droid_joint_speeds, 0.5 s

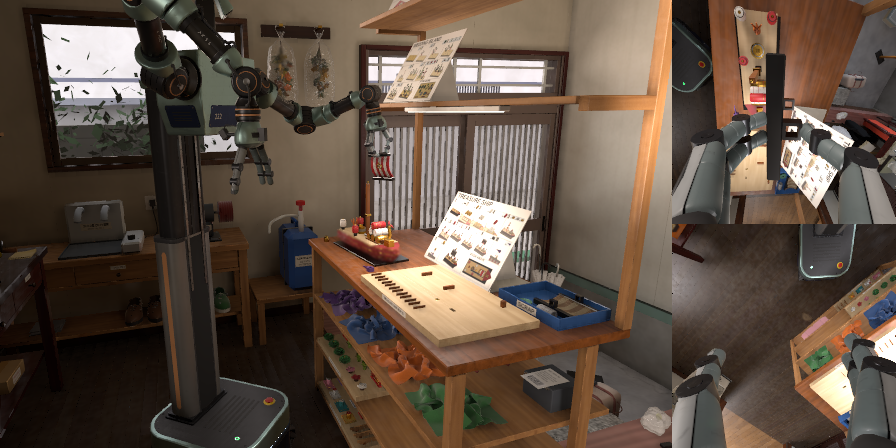R joints -28 137 122 116 -42 -58, 411 -360 423, 0 0 -100, 0 100 0, 126, tips 0 -75 146, 12 74 147, -12 74 147. L joints 18 62 98 60 -102 -126, 488 519 424, 17 5 -98, 66 73 15, 33, tips 0 25 145, 12 -25 146, -12 -25 147. Torso joints 941. Base. Camera 1013 -1340 593, -35 91 -24, 93 36 -1

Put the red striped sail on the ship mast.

[-0.01, 0.03, 0.00, 0.03, 0.02, 0.00, 0.00, 0.000, 0.000, 0.000, 0.000, 0.000, 0.000, 0.000, 0.000, 0.000, -0.01, 0.09, 0.09, 0.26, -0.30, 0.12, 0.86, 0.000, 0.000, 0.000, 0.000, 0.000, 0.000, 0.000, 0.001, -0.002, 0.000, 0.000, 0.001, 0.001]
